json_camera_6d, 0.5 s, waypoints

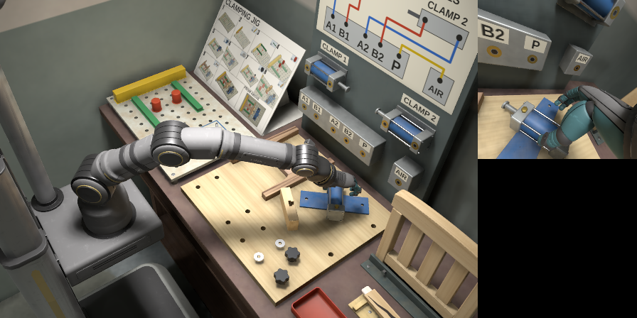R 272 81 1284, 5 41 91, 99 11 -10, 58, tips 12 4 105, 18 74 106, 3 74 106. Base. Camera 1078, 0 -70 -71
{"arm": {"position": [0.272, 0.081, 1.284], "rotation": [0.142, -0.904, 0.404, 0.989, 0.109, -0.103], "gripper": 0.058, "thumb": [0.012, 0.004, 0.105], "index": [0.018, 0.074, 0.106], "middle": [0.003, 0.074, 0.106]}, "base": [0.000, 0.000, 0.000]}

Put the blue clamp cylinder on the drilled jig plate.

{"arm": {"position": [0.272, 0.077, 1.300], "rotation": [0.142, -0.904, 0.404, 0.989, 0.109, -0.103], "gripper": 0.058, "thumb": [0.012, 0.004, 0.105], "index": [0.018, 0.075, 0.106], "middle": [0.003, 0.075, 0.106]}, "base": [0.000, 0.000, 0.000]}
